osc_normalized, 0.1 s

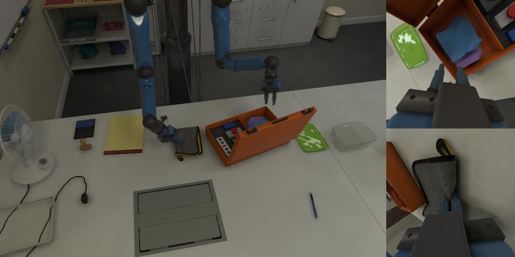R 485 -88 22, 6 61 -79, -7 -79 -61, 10. L 411 447 177, 30 6 -95, -54 -81 -22, 31. Base. Camera 1443 -162 1182, -67 11 -74, 17 99 0

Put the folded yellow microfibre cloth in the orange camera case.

[0.001, 0.006, 0.031, 0.000, 0.000, 0.000, 0.90, 0.000, 0.000, 0.000, 0.000, 0.000, 0.000, 0.33, 0.000, 0.000, 0.000]
